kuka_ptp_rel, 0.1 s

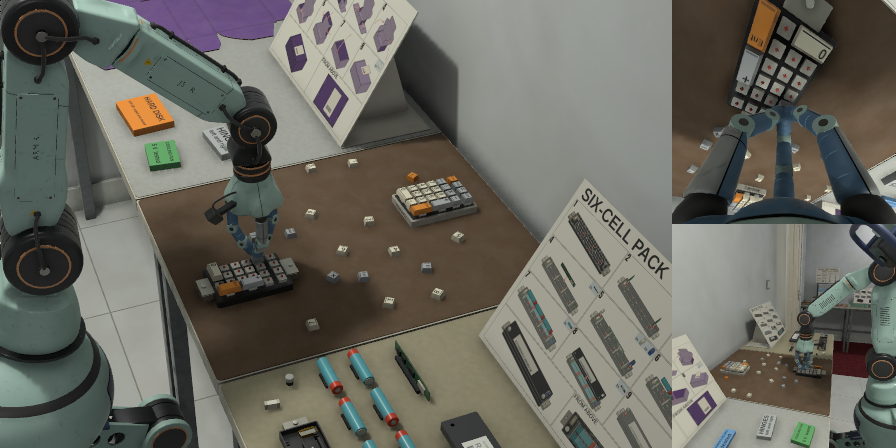R joints 6 -11 130 1 48 -94, 307 -29 47, 0 0 -100, 3 100 0, 0, tips 0 -6 147, 5 4 147, -6 4 147. Torso joints 86. Base. Camera -119 -1418 1199, 30 74 -61, 93 -37 1

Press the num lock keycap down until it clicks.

PTP_REL {A1 0.12, A2 0.69, A3 -1.78, A4 0.01, A5 1.20, A6 3.06}
SET_thumb({thumb_x 0.0, thumb_y -9.2, thumb_z 1.9})
SET_index({index_x 9.3, index_y 5.4, index_z 3.6})
SET_middle({middle_x -8.5, middle_y 5.0, middle_z 3.0})
